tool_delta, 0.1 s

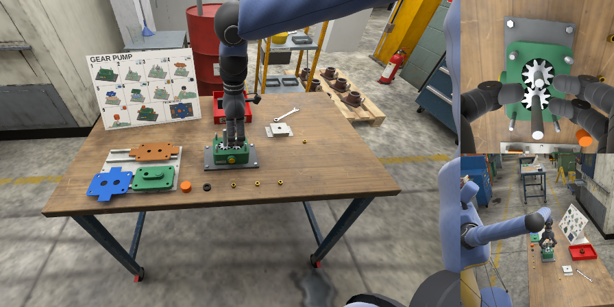R 11 488 567, 1 100 -4, 10 -4 -99, 29, tips 0 -26 159, 15 27 161, -15 24 159. Base. Head -12 45. Camera 586, 0 71 71, 100 0 0

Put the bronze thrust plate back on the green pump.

R468497469500500500536t500478514i500522517m500525518 B500500500
